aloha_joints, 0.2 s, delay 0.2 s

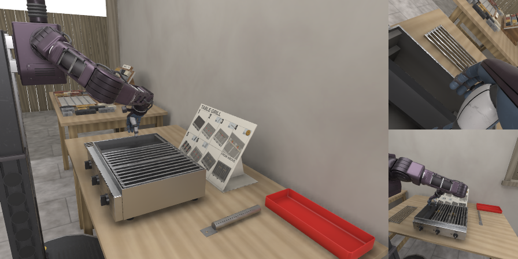R joints 42 65 -70 114 94 -52 -57, 348 -160 160, 0 0 -100, -4 100 0, 56, tips 12 5 104, 18 74 105, 3 74 105, -10 75 102, -23 75 92. Torso joints 815. Base. Camera 3 -1243 537, 49 81 -31, 86 -51 3
[0.740, 1.127, -1.226, 1.994, 1.636, -0.906, -0.998, 0.70, 0.012, 0.005, 0.104, 0.018, 0.074, 0.105, 0.003, 0.074, 0.105, -0.010, 0.075, 0.102, -0.023, 0.075, 0.092, 0.815, 0.000, 0.000, 0.000]

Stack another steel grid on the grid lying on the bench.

[0.669, 1.309, -1.147, 1.815, 1.935, -0.984, -1.425, 0.70, 0.013, 0.005, 0.104, 0.018, 0.074, 0.105, 0.003, 0.074, 0.105, -0.010, 0.074, 0.102, -0.023, 0.075, 0.092, 0.815, 0.000, 0.000, 0.000]
